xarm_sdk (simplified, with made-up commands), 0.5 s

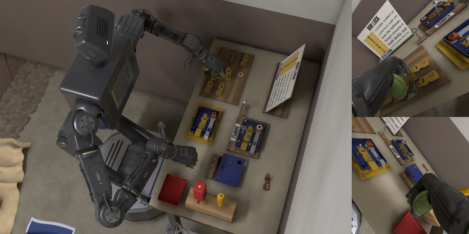R 374 -105 91, 0 -1 -100, 91 41 -1, 0, tips 21 44 80, 18 47 124, 6 44 74, -10 40 66, -22 39 60. L 351 335 47, 2 1 -100, -100 1 -2, 10, tips 17 -29 106, 18 -64 108, 6 -44 68, -10 -41 60, -22 -40 55. Base. Camera 669 -725 1755, -22 42 -88, 94 33 -7
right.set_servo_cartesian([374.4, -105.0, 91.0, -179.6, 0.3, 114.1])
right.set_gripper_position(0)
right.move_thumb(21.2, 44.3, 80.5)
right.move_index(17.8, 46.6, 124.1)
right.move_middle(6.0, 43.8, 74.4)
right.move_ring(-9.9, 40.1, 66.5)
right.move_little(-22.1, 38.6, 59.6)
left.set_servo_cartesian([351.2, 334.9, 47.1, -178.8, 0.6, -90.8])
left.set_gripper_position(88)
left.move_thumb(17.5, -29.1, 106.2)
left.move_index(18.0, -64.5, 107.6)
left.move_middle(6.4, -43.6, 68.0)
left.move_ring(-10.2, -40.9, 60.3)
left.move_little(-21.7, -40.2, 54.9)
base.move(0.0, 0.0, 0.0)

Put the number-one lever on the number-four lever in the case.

right.set_servo_cartesian([374.6, -105.1, 90.9, -179.6, 0.2, 114.1])
right.move_thumb(21.1, 44.5, 80.5)
right.move_index(17.6, 47.6, 125.0)
right.move_middle(6.0, 43.8, 74.3)
right.move_ring(-10.0, 40.2, 66.6)
right.move_little(-21.8, 38.8, 59.6)
left.set_servo_cartesian([360.2, 212.2, 49.8, -178.8, 0.3, -90.9])
left.set_gripper_position(0)
left.move_thumb(18.0, -31.0, 105.0)
left.move_index(18.6, -60.9, 106.1)
left.move_middle(6.4, -43.7, 67.9)
left.move_ring(-10.3, -41.1, 60.1)
left.move_little(-20.8, -39.7, 55.3)
base.move(0.2, -0.1, 0.0)
